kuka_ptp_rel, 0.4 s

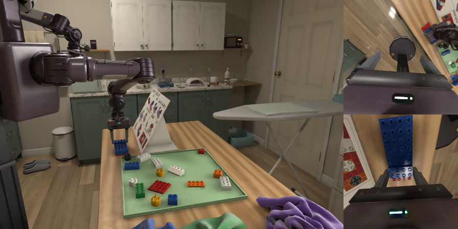R joints 87 35 -110 104 -70 -7 112, 428 -138 34, 0 0 -100, -71 70 0, 63. L joints 163 19 -128 119 -48 56 -172, 370 66 370, 0 0 -100, 0 -100 0, 110. Torso joints 739. Base. Camera -440 -956 497, 84 48 -27, 49 -87 -1

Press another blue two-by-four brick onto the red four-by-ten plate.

R: PTP_REL {A1 -0.45, A2 0.18, A3 -0.24, A4 -0.18, A5 0.43, A6 -0.40, A7 -0.39}
R: GRIP(54.5)
